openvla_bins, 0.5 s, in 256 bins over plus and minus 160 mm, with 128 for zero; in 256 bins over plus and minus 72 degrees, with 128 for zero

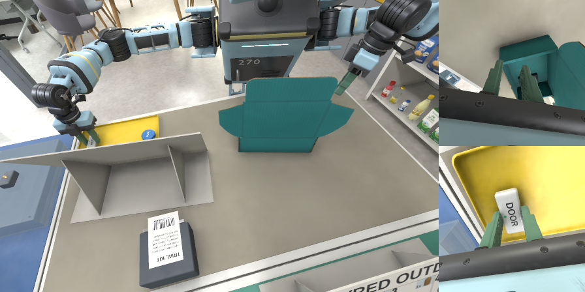R -474 -19 775, 7 62 78, 98 -19 6, 31. L 363 -174 623, -19 59 78, -52 62 -59, 29. Base. Camera 587, -7 -62 -78

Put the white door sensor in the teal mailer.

126 103 96 128 128 128 46 128 128 128 128 128 128 66 128 128 128
